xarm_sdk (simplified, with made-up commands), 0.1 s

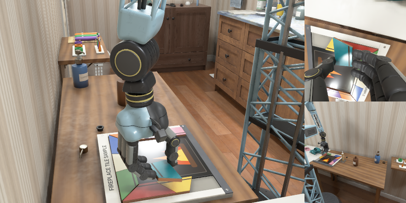R 558 108 78, -9 0 -100, 99 -7 -9, 45, tips 0 -68 178, 30 0 169, 0 0 169, -30 -2 169. Camera 825 638 514, -43 -81 -41, -89 46 1
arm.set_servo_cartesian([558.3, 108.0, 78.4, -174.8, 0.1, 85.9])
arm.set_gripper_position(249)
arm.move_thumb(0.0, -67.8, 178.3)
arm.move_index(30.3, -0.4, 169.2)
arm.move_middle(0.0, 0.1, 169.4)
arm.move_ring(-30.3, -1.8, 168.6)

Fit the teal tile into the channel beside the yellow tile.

arm.set_servo_cartesian([535.9, 106.6, 77.3, -174.3, 0.0, 69.9])
arm.set_gripper_position(165)
arm.move_thumb(0.0, -56.0, 180.1)
arm.move_index(30.3, -4.3, 168.2)
arm.move_middle(0.0, -7.0, 165.5)
arm.move_ring(-30.3, -1.7, 168.5)
